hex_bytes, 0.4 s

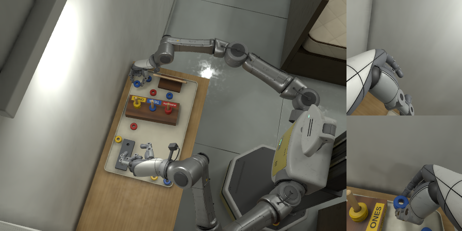R -143 1634 830, -18 88 -43, -93 0 38, 16, tips 15 27 134, 16 73 135, 7 47 70, -11 44 62. L -108 1208 357, -36 57 73, 89 0 45, 27, tips 15 -21 123, 16 -81 124, 7 -47 80, -11 -43 71. Camera 2517, 2 93 37, 100 -2 0

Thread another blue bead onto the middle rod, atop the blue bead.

C0C7536F07DD80084BFBB8008008008008008008008167ED8008147F57FA7F58017FF800801BD3800800800800800800800800800800800800
